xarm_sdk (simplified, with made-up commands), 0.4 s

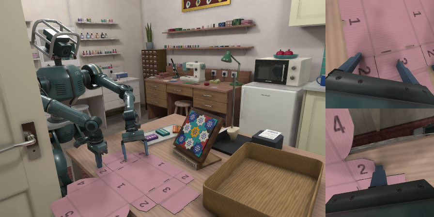R 580 -159 13, 0 0 -100, -99 14 0, 0. L 665 3 18, 45 -30 -84, -55 -83 0, 100. Base. Camera 1399 -669 557, -60 74 -29, 78 62 -4
right.set_servo_cartesian([579.9, -159.4, 13.3, 179.8, -0.1, -98.1])
right.set_gripper_position(0)
left.set_servo_cartesian([665.2, 2.7, 18.1, 179.9, -33.0, -33.4])
left.set_gripper_position(773)
base.move(0.0, 0.0, 0.0)

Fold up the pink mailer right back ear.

right.set_servo_cartesian([581.9, -160.8, 12.8, 179.7, -0.1, -98.2])
right.set_gripper_position(3)
left.set_servo_cartesian([664.6, 4.0, 8.3, 179.5, -32.2, -33.2])
base.move(-0.1, 0.1, 0.0)
